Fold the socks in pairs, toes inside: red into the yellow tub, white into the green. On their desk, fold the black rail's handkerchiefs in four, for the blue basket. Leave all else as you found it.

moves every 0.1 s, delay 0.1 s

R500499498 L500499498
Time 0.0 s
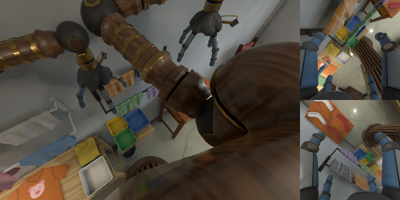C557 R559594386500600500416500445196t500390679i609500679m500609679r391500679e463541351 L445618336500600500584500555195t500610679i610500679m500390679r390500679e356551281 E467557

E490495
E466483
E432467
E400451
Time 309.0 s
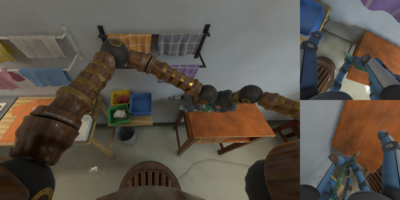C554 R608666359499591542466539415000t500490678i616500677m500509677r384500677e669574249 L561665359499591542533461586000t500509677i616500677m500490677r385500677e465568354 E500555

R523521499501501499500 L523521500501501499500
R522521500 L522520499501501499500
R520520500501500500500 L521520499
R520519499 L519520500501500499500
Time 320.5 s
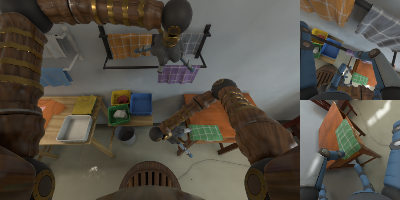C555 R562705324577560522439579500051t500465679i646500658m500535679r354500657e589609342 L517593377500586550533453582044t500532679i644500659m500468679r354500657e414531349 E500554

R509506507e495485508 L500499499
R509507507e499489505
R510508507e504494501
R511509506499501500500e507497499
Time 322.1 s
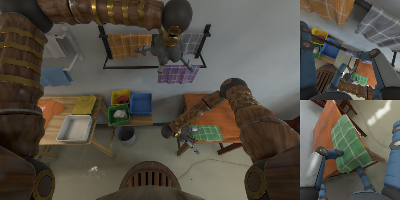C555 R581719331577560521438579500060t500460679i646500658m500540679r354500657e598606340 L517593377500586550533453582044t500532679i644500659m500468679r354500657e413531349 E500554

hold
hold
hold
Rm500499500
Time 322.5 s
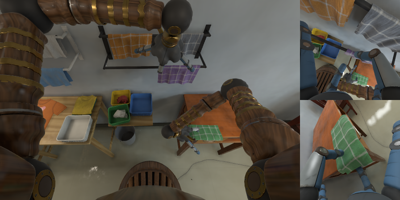C555 R581719331577560521438579499060t500460679i646500658m500540679r354500657e599606340 L517593377500586550533453582044t500532679i644500659m500468679r354500657e414531349 E500554

R499498499t500504500m500495500
R498497500
R497497500t500504500m500494500
R497497499t500504501m500494500
R497497499t500504501m500494500
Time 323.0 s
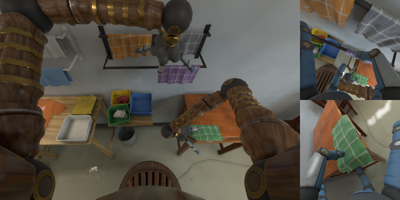C555 R580719331577560521438579499050t500464679i646500658m500534679r354500657e599606340 L517593377500586550533453582044t500532679i644500659m500468679r354500657e414531349 E500554

R497497499t500505500m500494500
R497497499t500506500m500494500
R496496499t500506500m500494500
R495496499t500506500m500494500
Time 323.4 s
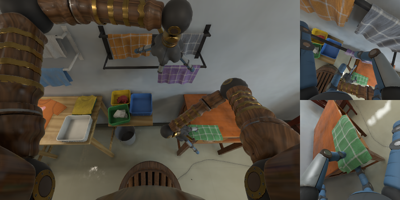C555 R579718331577560521438579499037t500471679i646500658m500527679r354500657e598606340 L517593377500586550533453582044t500532679i644500659m500468679r354500657e414531349 E500554

R495497499t500506499m500494499
R496497499t500506499m500494499
R497497500t500505500m500494500
R498497500t500504500m500495500
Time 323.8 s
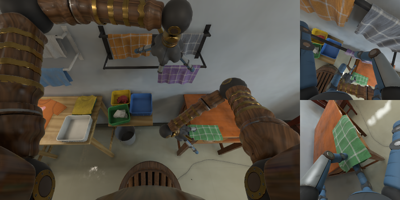C555 R577716331577560521438579499022t500478678i646500658m500520679r354500657e598606341 L517593377500586550533453582044t500532679i644500659m500468679r354500657e414531349 E500554

Rt500504500m500495500
R500498499t500505500m500494500
R500498499t500505500m500494500
R499498499t500505500m500494499
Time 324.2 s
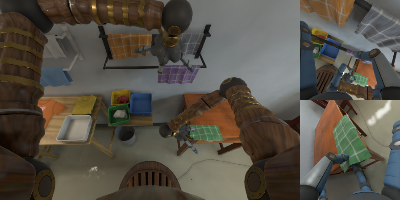C555 R577716331577560521438579499011t500484679i646500658m500515680r354500657e598606341 L517593377500586550533453582044t500532679i644500659m500468679r354500657e414531349 E500554

R499498499t500505500m500494499
R499498499t500505500m500494499
R499498499t500505500m500494501
Rt500506499m500493501
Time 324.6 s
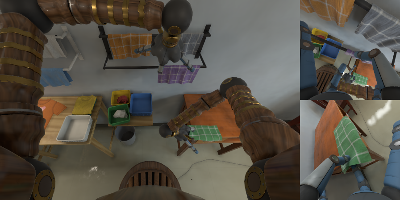C555 R577715331577560521438579499001t500489680i646500658m500509680r354500657e598605341 L517593377500586550533453582044t500532679i644500659m500468679r354500657e414531349 E500554

R499499499t500507499m500492500
R499499499t500507499
R499498499t500507496i499500501m500488494r501500501
Rt500511493i493500506m500482491r507500506
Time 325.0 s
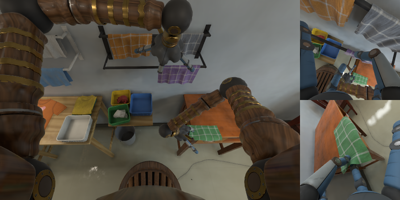C555 R577715331577560521438579499000t500490682i646500658m500509683r354500657e598605341 L517593377500586550533453582044t500532679i644500659m500468679r354500657e414531349 E500554

Rt500514492m500478489
Ri492500506r508500506
Ri492500506r508500506
Ri492500506r508500506
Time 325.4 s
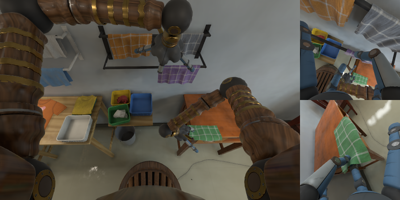C555 R577715331577560521438579499000t500490681i638500664m500508683r362500664e598605341 L517593377500586550533453582044t500532679i644500659m500468679r354500657e414531349 E500554

Ri492500505r508500505
R500497499500499501500i492500505r508500505
R501491499500499505500i492500505r508500505
R503486499500500510500i492500505r508500505
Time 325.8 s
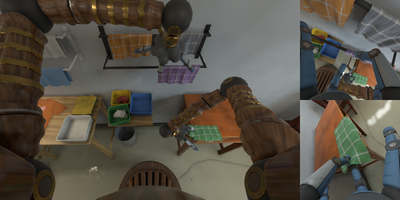C555 R577714331576562522437578499000t500490681i628500671m500509683r372500670e598605341 L517593377500586550533453582044t500532679i644500659m500468679r354500657e414531349 E500554

R505484499500500512500i491500505r509500505
R507484499500500512500
R508485499500500511500r505500502
R509486499500500511500i497500501r504500501
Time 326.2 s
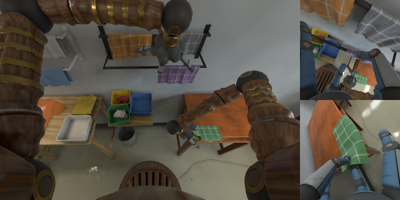C555 R579708331564574522425566499000t500490681i619500676m500509683r381500676e611594339 L517593377500586550533453582044t500532679i644500659m500468679r354500657e413531349 E500555

R511486500500500512500i497500501r503500501
R512486500500500512500e545476473
R514487499500500512500e551485461
R515489499500500512500e553488454
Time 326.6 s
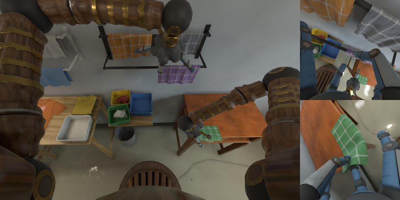C555 R583703331550584522414551499000t500490681i616500677m500508683r384500677e628583331 L517593377500586550533453582044t500532679i644500659m500468679r354500657e414532349 E500554

R517489499500500512500e549487450
R517490500500500512500e546487446
R517491500500500512500e542486444
R518492500500500511500e536485446
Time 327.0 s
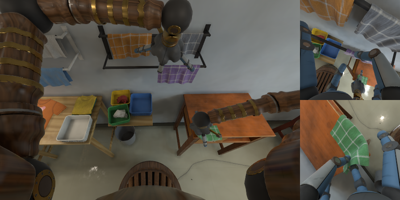C555 R590698331534592521406535499000t500490681i616500677m500508683r384500677e649577309 L517593377500586550533453582044t500532679i644500659m500468679r354500657e413531349 E500554

R519493499500500511500e531486445
R517494499500500510500e525489449
R510496499501500506500e514495468
R502499499501500502500
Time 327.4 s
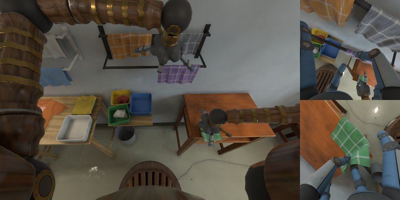C554 R597696331520596521402521499000t500490682i616500677m500508683r384500677e662571286 L517593377500586550533453582044t500532679i644500659m500468679r354500657e413532350 E500554

hold
R499499500500500500500
hold
hold
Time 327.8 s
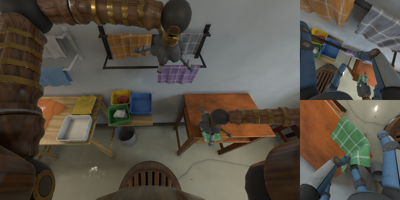C555 R597696331519596521402520499000t500490682i616500677m500508683r384500677e664571283 L517593378500587550533453582044t500532679i644500659m500468679r354500657e413532349 E500554

hold
R508498498500500505500
R517497498499500510500
R521497499500500512500
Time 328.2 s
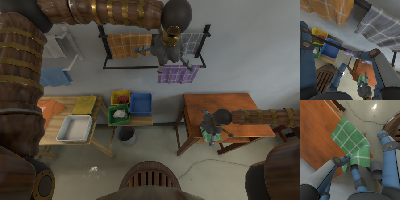C555 R600696331514597521401515499000t500490682i616500677m500508683r384500677e665569280 L517593377500586550533453582044t500532679i644500659m500468679r354500657e413531349 E500554

R521498500500501513500e510484460
R520499499500500513500e508491460
R520500499500500512500e505488470
R520502499500500512500e501485484
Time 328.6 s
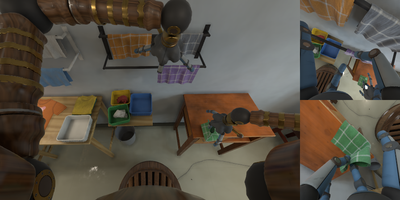C554 R608696331496598520400496499000t500490682i616500677m500508683r384500677e669562263 L517593378500586550533453582044t500532679i644500659m500468679r354500657e413532350 E500554

R519503500500500512500e501485488
R519503500500500512500e501491488
R518505500500500511500e502501486
R517506499500500511500e502511484
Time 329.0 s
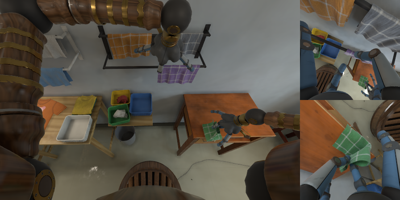C554 R616697331479596520402479499000t500490682i616500677m500508683r384500677e670556255 L517593378500587550533453582044t500532679i644500659m500468679r354500657e413531349 E500555

R515507499500500512500e502519482
R513508499500500512500
R511508500500500512500
R510509499500500512500
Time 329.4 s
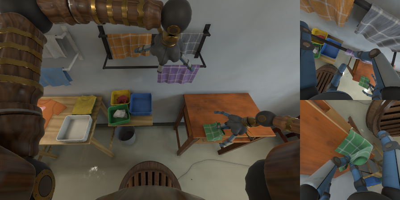C554 R622701332463591520408462500000t500490682i616500677m500508683r384500677e670563246 L517593378500586550533453582044t500532679i644500659m500468679r354500657e412531350 E500555

R509510499501500512500e497537482
R507510499501500511500e495536488
R506510500500500511500e494537491
R504511500500500511500
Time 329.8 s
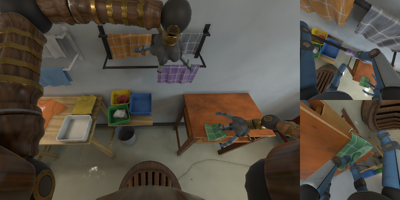C554 R626705332447582520416446499000t500490682i616500677m500508683r384500677e669580236 L516593378500586550533453582044t500532679i644500659m500468679r354500657e412532350 E500554

R503511499500500511500
R501506499500500507500
hold
hold
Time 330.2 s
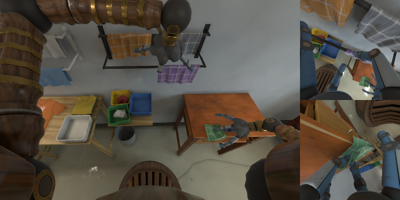C554 R627709332436575520424435499000t500490682i616500677m500508683r384500677e666593234 L516593378500586550533453582044t500532679i644500659m500468679r354500657e412531350 E500555

hold
hold
Rt500514492m500480490
Rt500506494i508500496m500489494r492500496
R499498499t500490498i517500491m500509498r480500489
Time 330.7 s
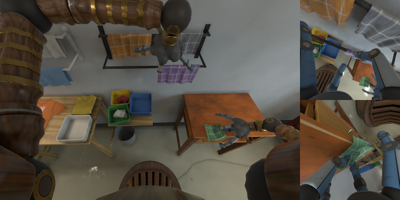C554 R627709332437575520424436499000t500490682i616500677m500508683r384500677e666593234 L516593378500586550533453582044t500532679i644500659m500468679r354500657e412531350 E500554

Rt500482498i522500487m500522499r478500487
Rt500481499i520500487m500527498r480500486
Rt500487499i515500489m500525500r486500489
Rm500511498
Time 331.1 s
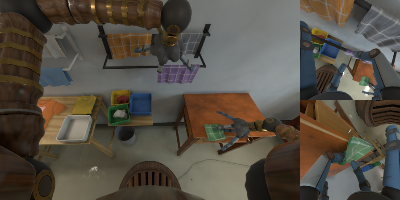C554 R627708332437575520423436499029t500473680i637500665m500521680r363500665e666593233 L516593378500586550533453582044t500532679i644500659m500468679r354500657e412531350 E500554

Ri504500496m500503499
hold
Rt500498501i503500497
Ri505500496
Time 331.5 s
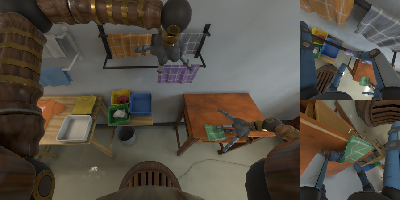C554 R627708332437575520423436499043t500469678i643500661m500532679r354500658e666593234 L516593378500586550533453582044t500532679i644500659m500468679r354500657e412531350 E500554

R500498499
R502497499i503500497
R504497499t500498501
R505496499
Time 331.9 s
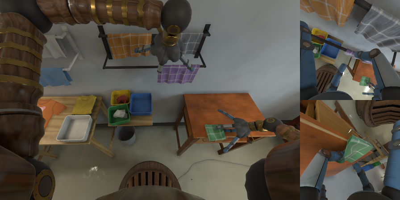C554 R627708332437575520423436499044t500468679i646500657m500532679r354500658e666593233 L516593378500586550533453582044t500532679i644500659m500468679r354500657e412531350 E500554

R507496499t500501500
R511496499
R514495500e500499503
R515494500e501497505
